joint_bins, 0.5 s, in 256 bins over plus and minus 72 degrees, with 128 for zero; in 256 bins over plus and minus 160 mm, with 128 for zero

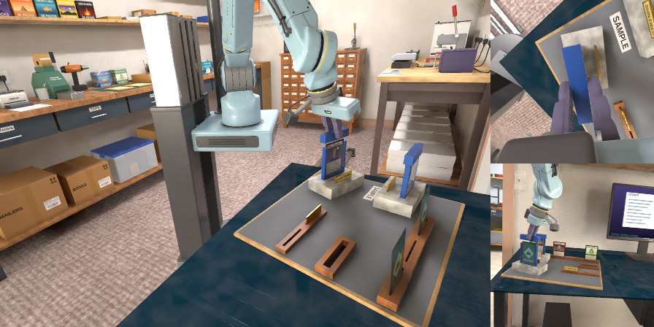R joints 75 34 23 114 0 44 -120, 353 -344 154, 25 24 -94, 69 -72 0, 16. Torso joints 497. Base. Camera 281 -1010 359, -20 90 -40, 98 18 -7

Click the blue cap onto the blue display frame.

127 129 128 129 129 124 129 0 128 128 128 128
